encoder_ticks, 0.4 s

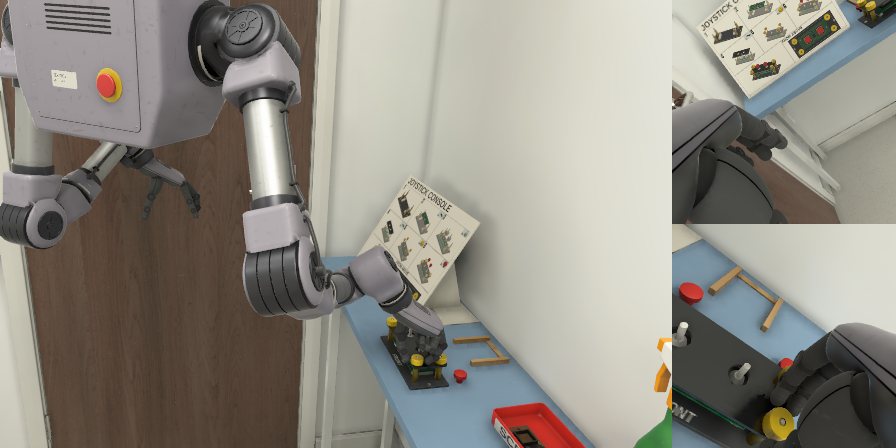R joints -34 23 104 -19 -57 80, 254 -464 864, -1 0 -100, 56 -83 0, 28, tips 15 26 124, 22 68 125, 5 69 125, -12 41 58, -28 39 52. L joints -17 -1 139 25 -94 -38, 320 190 1019, 0 -1 -100, -70 72 0, 96, tips 15 12 123, 26 -105 124, 5 -106 125, -16 -106 122, -40 -102 103. Torso joints 615. Base. Camera -721 -684 1484, 87 37 -34, 41 -91 6
1660,2311,3237,1833,1395,2959,28,15,26,124,22,68,125,5,69,125,-12,41,58,-28,39,52,1851,2031,3632,2331,976,1610,96,15,12,123,26,-105,124,5,-106,125,-16,-106,122,-40,-102,103,615,0,0,2048

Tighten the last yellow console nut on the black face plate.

1547,2501,3230,2125,1775,2489,30,15,24,124,22,69,125,5,69,125,-12,40,65,-27,38,59,1851,2030,3632,2329,975,1609,96,15,12,123,26,-105,124,5,-106,125,-16,-106,122,-40,-102,103,615,0,0,2048
